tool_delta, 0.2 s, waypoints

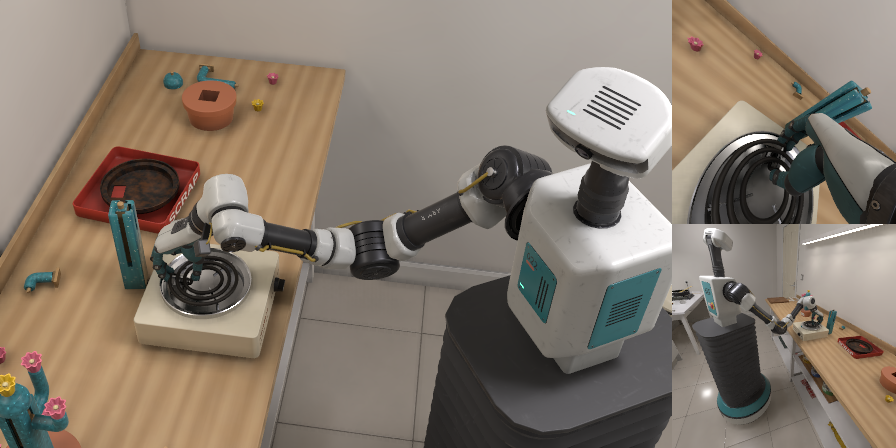R -266 1186 1078, 4 100 0, -99 4 15, 37, tips 14 19 124, 24 72 125, 5 72 125, -10 43 56, -22 42 51. Base. Camera 1282, 2 70 72, 100 -3 0

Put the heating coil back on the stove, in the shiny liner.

R500500492500500500525t501484499i500518500m500518500r500499502l501498502 B500501500
